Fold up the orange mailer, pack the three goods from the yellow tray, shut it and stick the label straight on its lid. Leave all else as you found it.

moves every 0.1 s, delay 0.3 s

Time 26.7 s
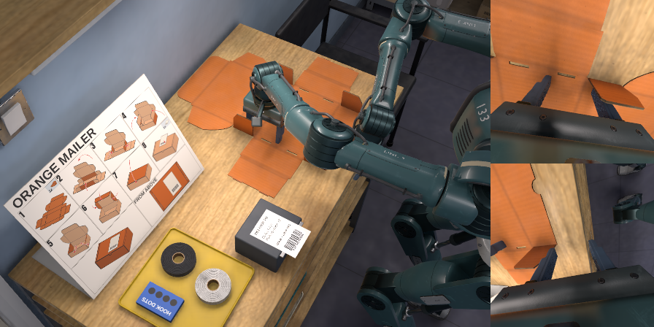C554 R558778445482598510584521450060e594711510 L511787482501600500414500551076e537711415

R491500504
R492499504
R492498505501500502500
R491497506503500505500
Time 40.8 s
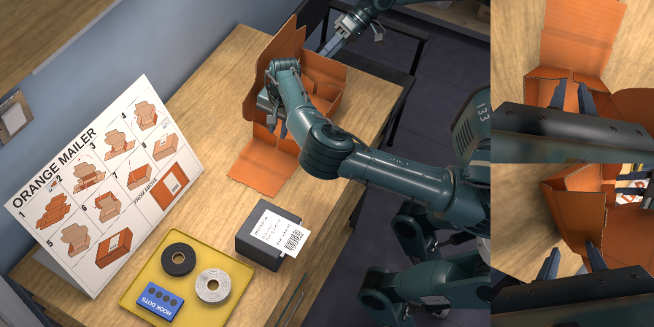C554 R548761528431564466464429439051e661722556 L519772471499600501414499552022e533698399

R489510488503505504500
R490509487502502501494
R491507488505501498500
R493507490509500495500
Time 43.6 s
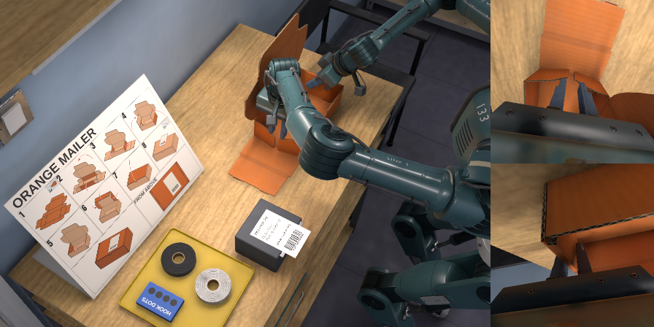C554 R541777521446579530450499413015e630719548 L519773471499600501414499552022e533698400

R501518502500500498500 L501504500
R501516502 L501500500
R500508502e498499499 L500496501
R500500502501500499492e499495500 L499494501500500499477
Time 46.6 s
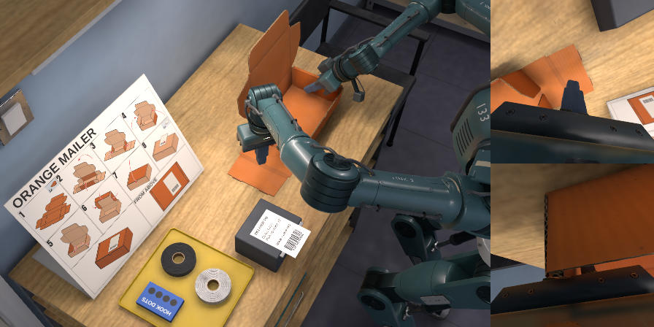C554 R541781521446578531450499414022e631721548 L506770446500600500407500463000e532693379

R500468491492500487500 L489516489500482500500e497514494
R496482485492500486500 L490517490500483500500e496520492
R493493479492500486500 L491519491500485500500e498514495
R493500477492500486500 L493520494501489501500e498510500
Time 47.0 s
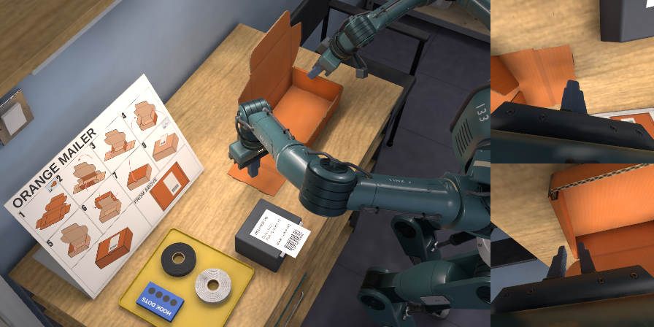C554 R542765520459588523450499414022e629711548 L501777442500600500421500439000e532695378

R493507478492500486500 L496519497500494500500e499508502
R494514479492500486500 L499516499500498500500
R496529483493500488500 L500509500
R498541488494500491500
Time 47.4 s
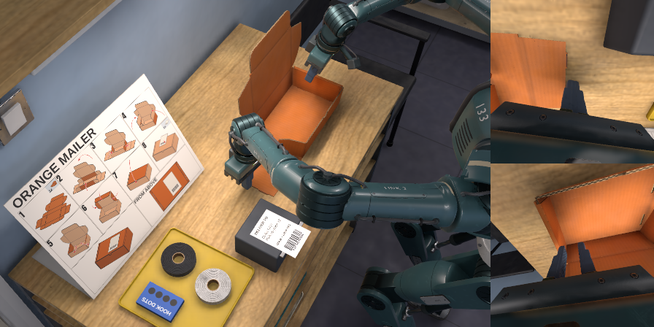C554 R540762511480597511450500414022e619708541 L498785438500600500435500424000e530701376

R499544493496500493500
R500539496497500495500
R500529498
R500520500
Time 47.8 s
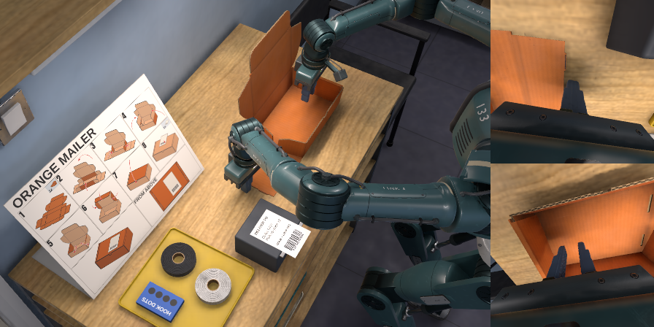C554 R538776504497600501450500414022e610715533 L498787438500600500436500423000e530703376

R499511500
Re500502499
hold
hold
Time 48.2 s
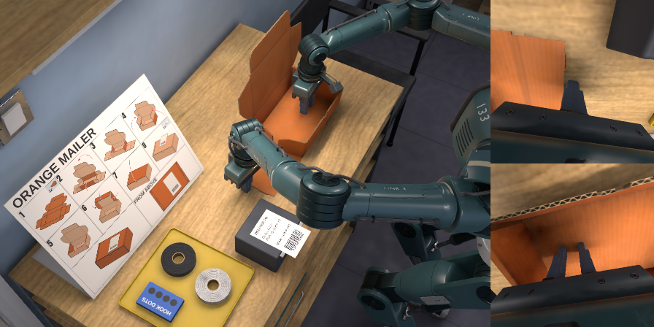C554 R538785503500600500450499414022e608721531 L498787438500600500436500423000e530703376

L501502502
L501501503
L503500506
L503500507501500500500
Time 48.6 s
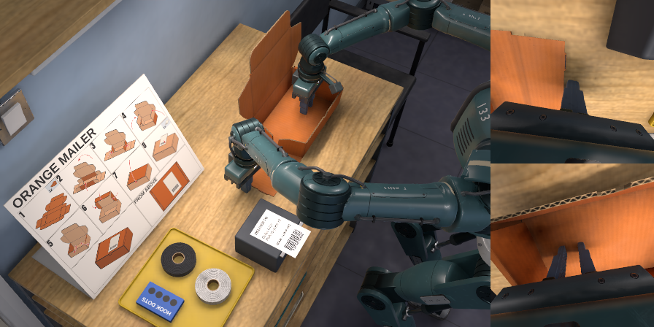C554 R538785503499600500450499414022e608721531 L498787438499600500436500423000e530703376

L501497506507500504500
L502493506514500507500
L503489507517496505500
R500511500 L504488508517492501500
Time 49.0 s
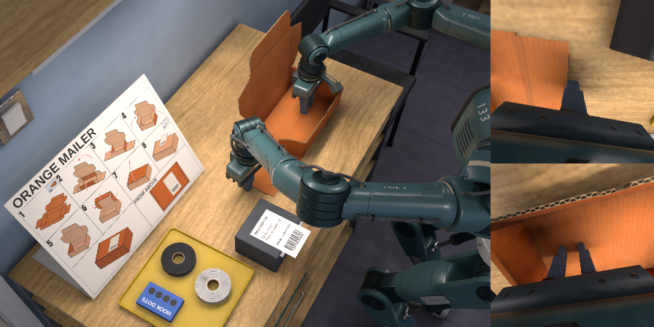C554 R538785503500600500450499414022e608721531 L499787439498600501436500423000e530703377

L505489509516490497500
L506490510515490493500
L507492512515493490500
L508494513516496489500
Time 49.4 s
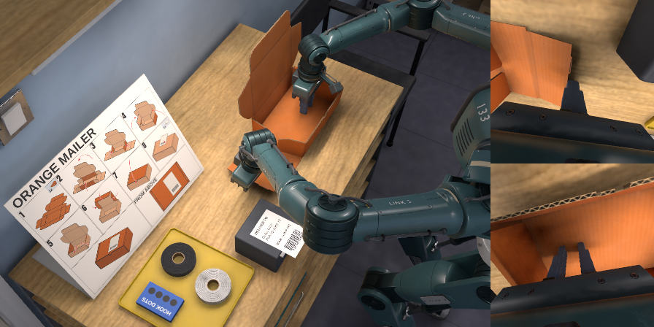C554 R538785503499600500450499414022e608721531 L499783440491597523443514419000e532702364

L508494513517498489500
L509492514517500489500
L507484513517501490500
L508478516517502491500e503507492
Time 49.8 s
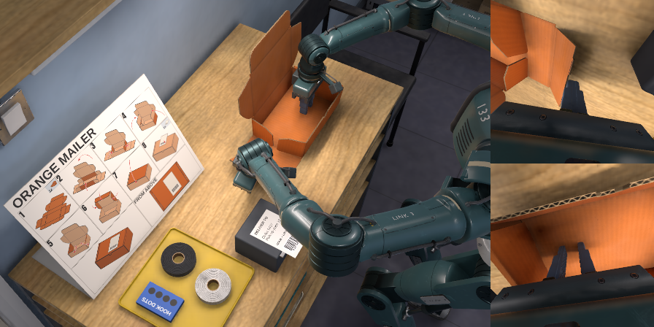C554 R538785503499600500450499414022e608721531 L502778443500590544456539420000e534705356

L510477518515503493500
L509479518512502494500
L506488512507501496500
hold
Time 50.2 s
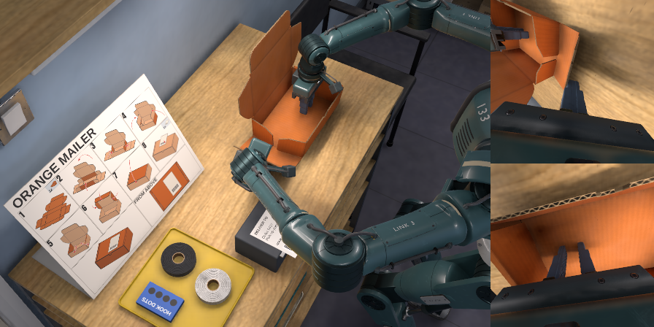C554 R538785503499600500450499414022e608721531 L505770449513575564462564433000e535710351

hold
hold
L497496507500500501514
L496492514501499502529
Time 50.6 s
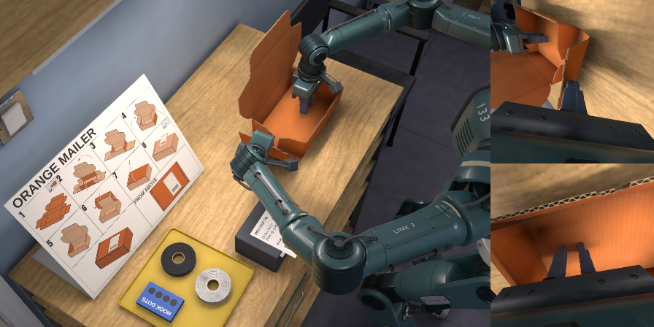C554 R538785503499600500450499414022e608721531 L508765453516569571464571440000e535712351

L498491519502495504500
L503494520503493505538
L506499520504492506500
L506503521505492507535e499488505
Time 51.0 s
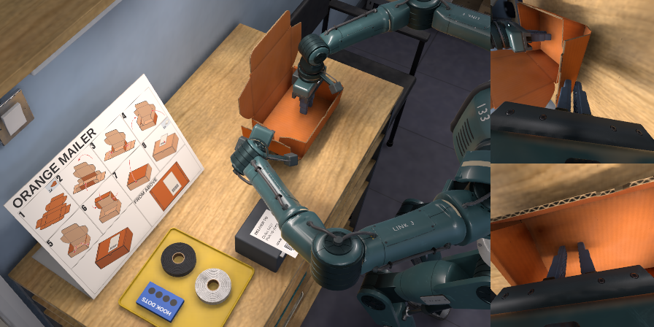C554 R538785503499600500450499414022e608721531 L507763457514568572463571440011e535711352

L506507522504492507500e497484512
L506509521504492507531
L504508516503493506500
L502507510502495504500e498484516
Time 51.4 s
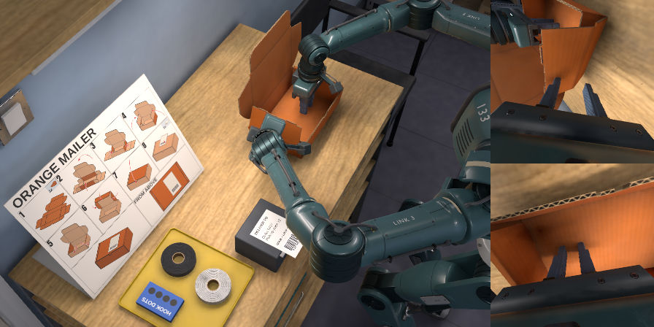C554 R538785503499600500450499414022e608721531 L510762465498564577463571440047e534707354

L501507507502496503500
L501507507502496502500e498507503
L503507511502497502500e497514503
L504508514501498502494
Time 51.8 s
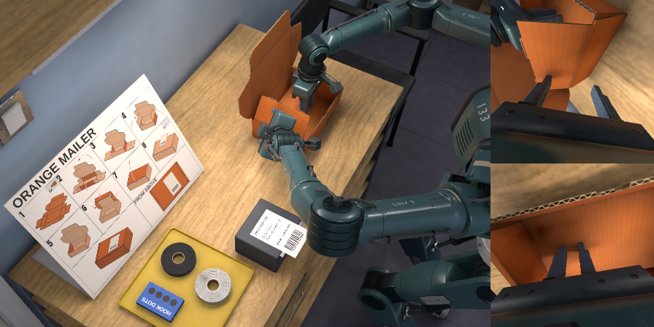C554 R538785503499600500450499414022e608721531 L512765471486560579463570440073e533699361

L504506513497498503500
L504506511492499505500
L503508509489500506500
L502511507488500507500
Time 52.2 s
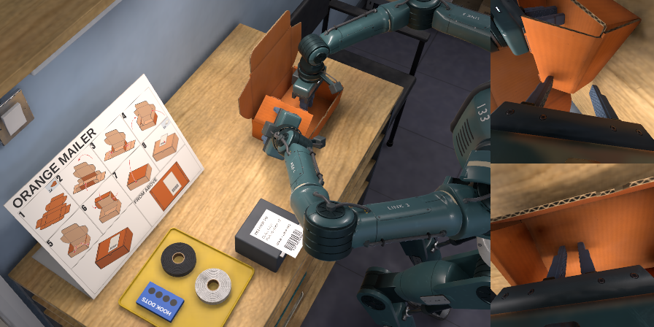C554 R538785503499600500450499414022e608721531 L514767475482558580463571440068e532705363

L500513504489500507497
L499514502491500505491
L498513500491500505500
L498513500489500506490
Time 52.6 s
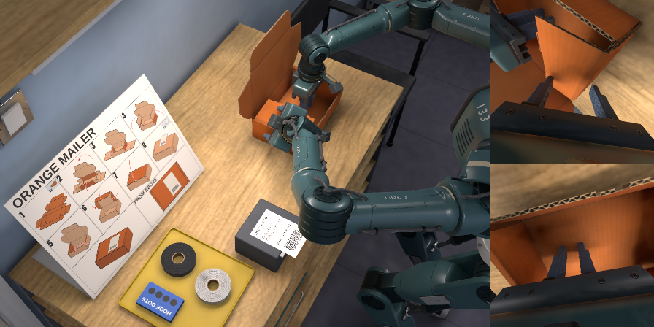C554 R538785503499600500450499414022e608721531 L516770479476566571458559431067e530705370

L497511499487500507500e501488523
L498510500486500508490
L497509499484500509489
L497508498484500509490
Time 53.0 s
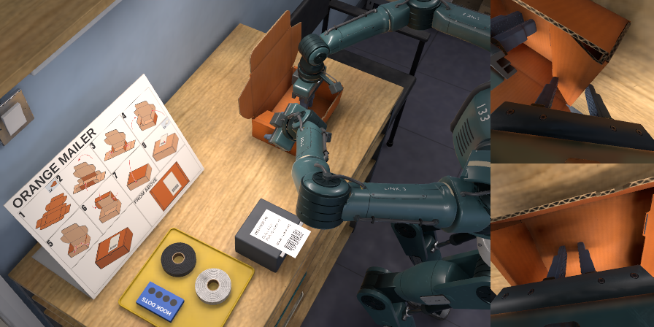C554 R538785503499600500450499414022e608721531 L516775479469573561453544423051e530703377

L497507497484500509490
L496506497484499509490
L496504496489499506490
L495502496496500502490
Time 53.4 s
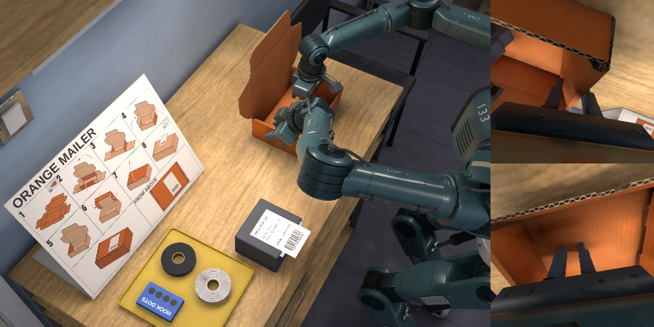C554 R538785503499600500450499414022e608721531 L515778477457581541448515416029e531698388

L495500494499500500490
L495499494498500500490
L496498496497500501490
L497497497498500501496
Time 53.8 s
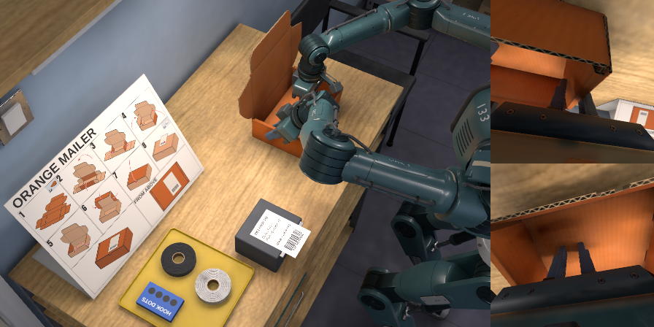C554 R538785503499600499450499414022e608721531 L515779476451581532448502415020e533695395

L497499499499500502500
L497502500500500504500
L495510500502500507500
L495518501504499508500e495521499
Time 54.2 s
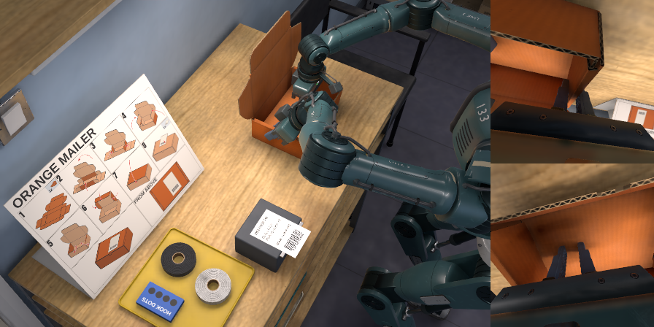C554 R538785503499600499450499414022e608721531 L514778475452582531448502415014e532695393

L496519500503499506500e495525498
L497518499e497519499
L497515498e498513498
Le499511501
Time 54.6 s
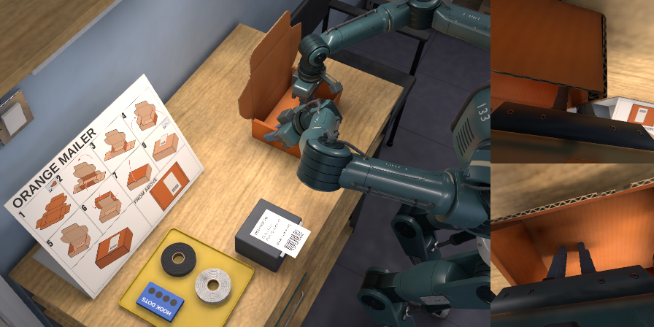C554 R538785503499600500450499414022e608721531 L513781476444575535448501415014e532699393

R500507501 L497507498
R500503501 L497498498500500501493
R501498501 L497495499500500501493
R501494502 L497496499500500502493
